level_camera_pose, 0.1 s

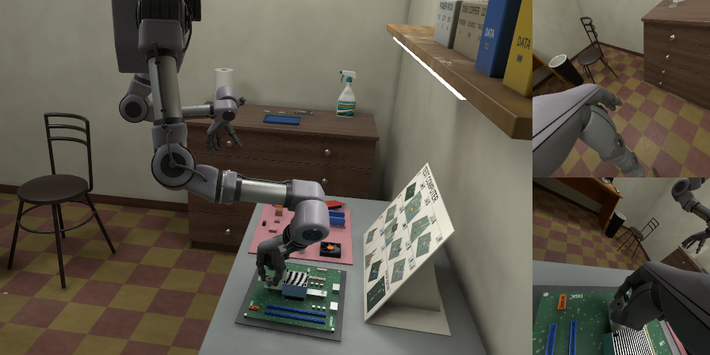R 39 662 968, 0 100 0, -66 0 75, 7, tips 15 32 125, 22 64 127, 5 44 74, -11 40 66, -27 37 59. L -122 574 1713, 38 92 7, 76 -27 -59, 96, tips 15 12 123, 26 -105 124, 5 -106 125, -16 -106 122, -40 -102 103. Base. Camera 713, 2 38 93, 100 -4 0
R510666492500600500434500575007t500500500i500500500m500500500r500500500l500500500 L470644678538592507576473441096t500500500i500500500m500500500r500500500l500500500 B500500500

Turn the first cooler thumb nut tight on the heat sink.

R510666492500600500438500579000t501505499i499489497m500500499r500500499
